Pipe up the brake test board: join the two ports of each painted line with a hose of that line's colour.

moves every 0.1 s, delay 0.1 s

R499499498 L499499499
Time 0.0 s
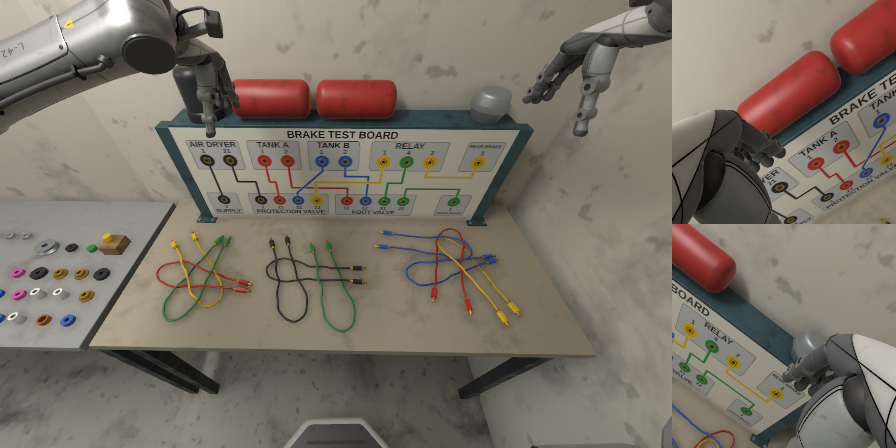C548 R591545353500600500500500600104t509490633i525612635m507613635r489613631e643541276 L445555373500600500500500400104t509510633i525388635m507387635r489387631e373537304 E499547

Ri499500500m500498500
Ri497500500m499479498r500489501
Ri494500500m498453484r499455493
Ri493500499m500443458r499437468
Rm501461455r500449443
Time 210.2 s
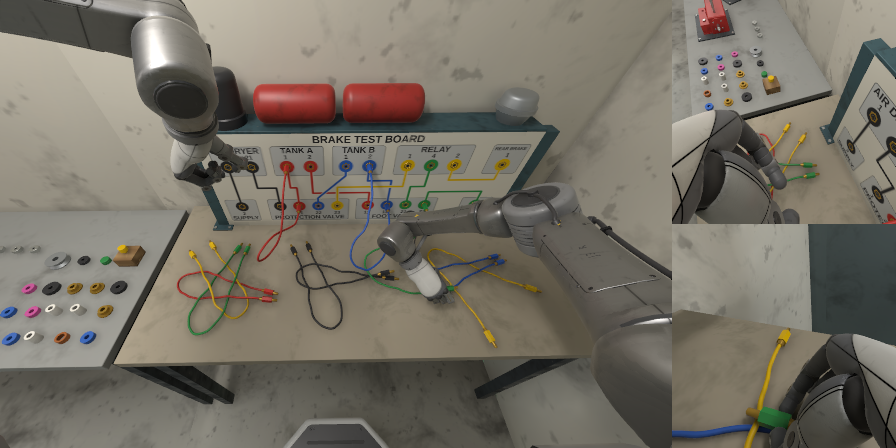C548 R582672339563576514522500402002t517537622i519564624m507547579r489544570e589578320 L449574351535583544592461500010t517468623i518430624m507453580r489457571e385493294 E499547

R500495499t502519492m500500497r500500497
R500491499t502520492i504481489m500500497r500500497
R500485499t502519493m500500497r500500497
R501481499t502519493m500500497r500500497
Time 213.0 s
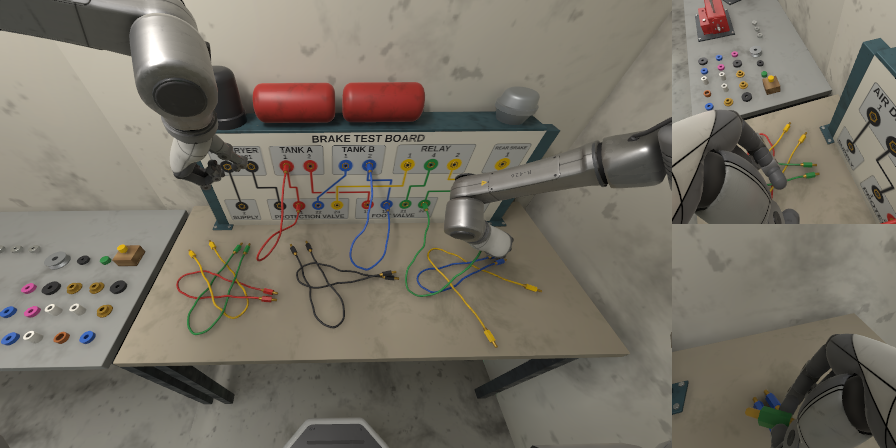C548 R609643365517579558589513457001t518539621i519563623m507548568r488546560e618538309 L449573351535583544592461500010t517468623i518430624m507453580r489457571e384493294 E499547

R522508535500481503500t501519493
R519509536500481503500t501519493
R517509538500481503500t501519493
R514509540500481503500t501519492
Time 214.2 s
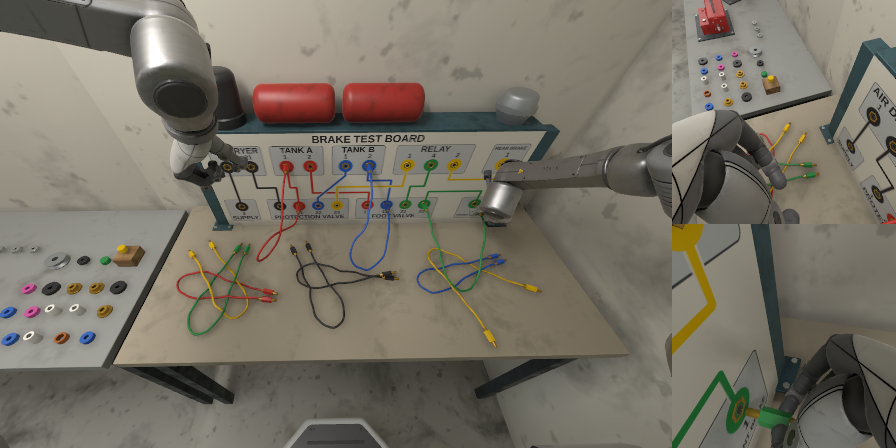C548 R621652398482580557598520502001t518539621i519563623m507548568r488546560e618546309 L449574351535583544592461500010t517468623i518430624m507453580r489457571e384493294 E499547

Rt501519493
R499498500t501519492
R499498502t501519492
R498498503t501519493
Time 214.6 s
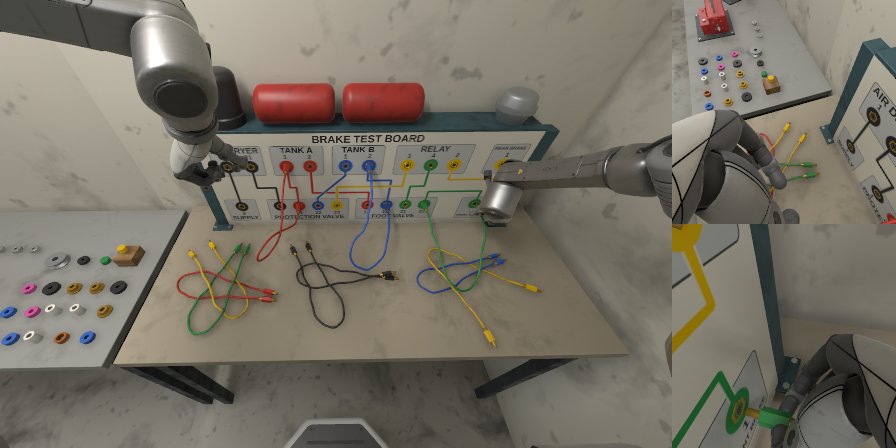C548 R621652398482580557598520502001t518539621i519563623m507548568r488546560e618546309 L449574351535583544592461500010t517468623i518430624m507453580r489457571e384493294 E499547

R499499503t501519493
R499499503t501519493
R499498503t501519492
R499498503t501519492
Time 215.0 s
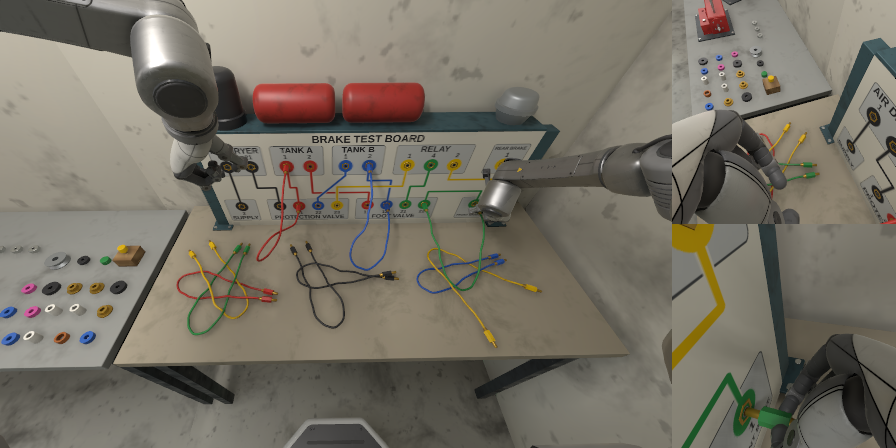C548 R621652400483580557598520502001t518539621i519563623m507548568r488546560e617547310 L449574351535583544592461500010t517468623i518430624m507453580r489457571e384493294 E499547

R499498503t501519493
Rt501519493
Rt501519493
R499499501t501519493
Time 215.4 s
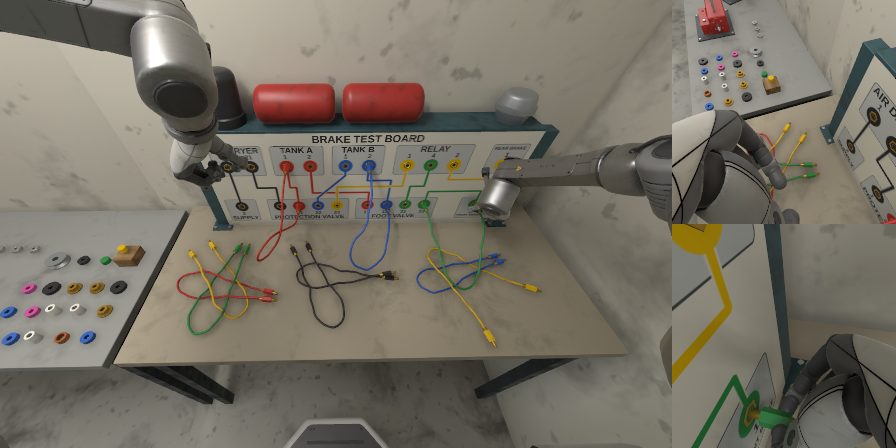C548 R621652401483580557598520502001t518539621i519563623m507548568r488546560e617548311 L449574351535583544592461500010t517468623i518430624m507453580r489457571e384493294 E499547

Rt501519493
Rt501519493
R499499502t502528487i506473482
R498500504t503532484i507470479
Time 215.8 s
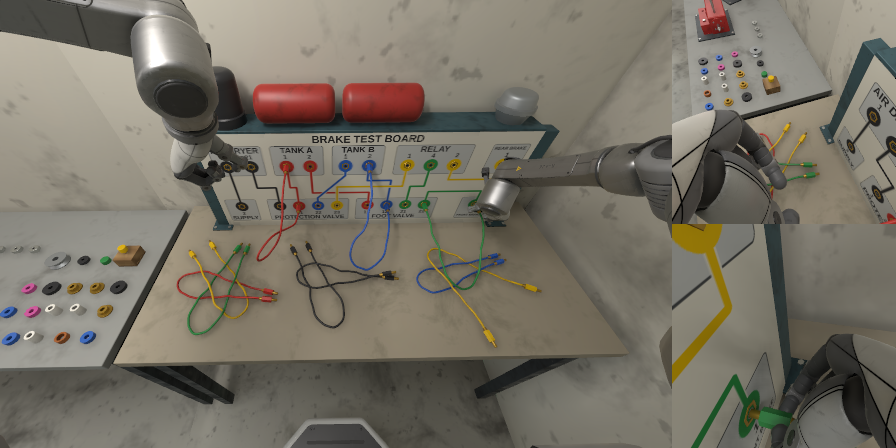C548 R621652401483580557598520502001t518539621i519563623m507548568r488546560e616548311 L449574351535583544592461500010t517468623i518430624m507453580r489457571e384493294 E499547

R498500507t503532484
R498499511t503532484
R499500513t503532484i507469478
R499498516t503532484
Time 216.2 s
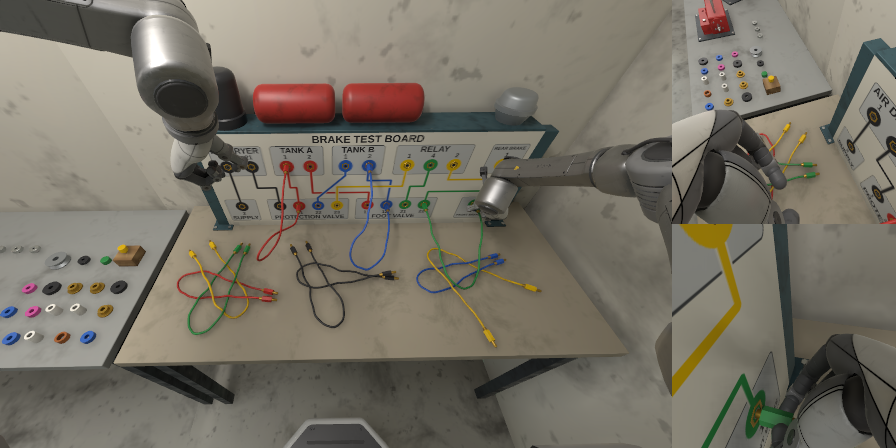C548 R621653404483581557598519502001t518539621i519563622m507548568r488546560e615550312 L449574352535583544592461500010t517468623i518430624m507453580r489457571e384493295 E499547

R498498516t504532484i507470479
Rt504532484
R499499508t504532484i507471480
R499499502t504532484
